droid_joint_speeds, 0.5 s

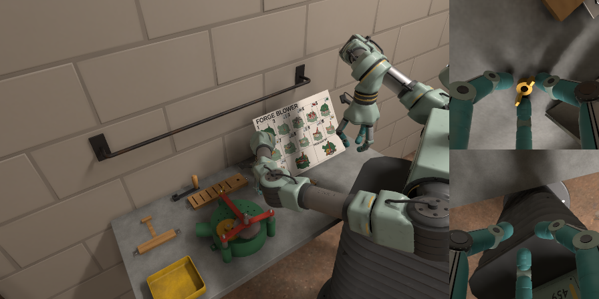R joints 112 24 -70 135 -95 117 55, 263 -81 319, 0 0 -100, -93 -37 0, 29, tips 0 -23 146, 20 11 146, -20 11 146. L joints 75 -1 -87 56 -136 102 -12, 568 -40 15, 0 0 -100, 78 -62 0, 29, tips 0 22 146, 19 -11 147, -20 -12 147. Torso joints 273. Base. Camera 128 724 876, 51 -62 -59, -81 -57 -10

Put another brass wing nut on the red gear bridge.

[0.00, 0.00, 0.00, 0.00, 0.00, 0.00, 0.00, 0.80, 0.000, 0.000, 0.000, 0.000, 0.000, 0.000, 0.000, 0.000, 0.000, 0.00, 0.00, 0.00, 0.00, 0.00, 0.00, 0.00, 0.91, 0.000, -0.016, 0.000, -0.011, 0.007, 0.000, 0.010, 0.005, 0.000, 0.000, 0.000, 0.000, 0.000]
